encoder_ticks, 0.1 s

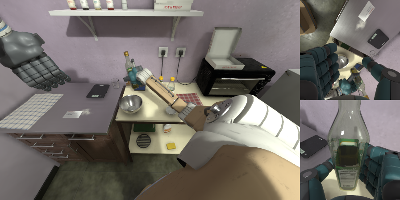R joints 21 37 94 9 -54 112, 722 -489 210, 86 -26 -43, -23 -96 12, 55, tips 0 -46 179, 43 34 183, 14 34 183, -14 34 183, -43 34 183. L joints 85 2 51 30 -113 -156, 682 -46 401, 16 -26 -95, 97 -14 21, 64, tips 0 47 180, 43 -43 183, 14 -43 183, -14 -43 183, -43 -43 183. Torso joints 682. Camera 84 -64 641, 53 -51 -68, -69 -72 0
2282,2466,3118,2156,1430,3324,55,0,-46,179,43,34,183,14,34,183,-14,34,183,-43,34,183,3015,2074,2632,2386,759,276,64,0,47,180,43,-43,183,14,-43,183,-14,-43,183,-43,-43,183,682

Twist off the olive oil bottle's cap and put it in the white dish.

2308,2462,3118,2267,1423,3195,40,0,-21,173,43,23,180,14,23,180,-14,23,180,-43,23,180,3014,2074,2632,2386,759,276,64,0,47,181,43,-43,183,14,-43,183,-14,-43,183,-43,-43,183,682
